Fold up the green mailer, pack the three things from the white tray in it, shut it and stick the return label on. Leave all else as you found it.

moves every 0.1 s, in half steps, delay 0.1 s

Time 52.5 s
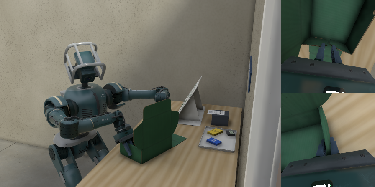C517 R489687590539585464430502428015e418634554 L529678634500600498429501570022e537638708

R499502493497502501497
R501508494497502501497
R501514494499500502497
R501520494499500502497
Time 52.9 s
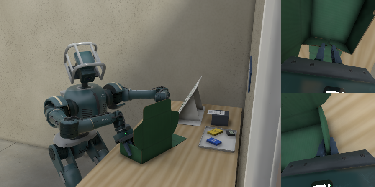C517 R489687590539584463430502429014e418634554 L529678634500600498429501570022e537638708

R501528494499500502497 L504528500504500500500
R500534496
R502538496499500502497
R502538496
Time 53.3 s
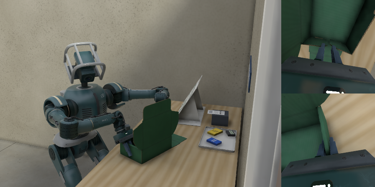C517 R489688590539584463430501429012e418634554 L529678634500600499429501570022e537638707

hold
R502536496500498500497
hold
hold
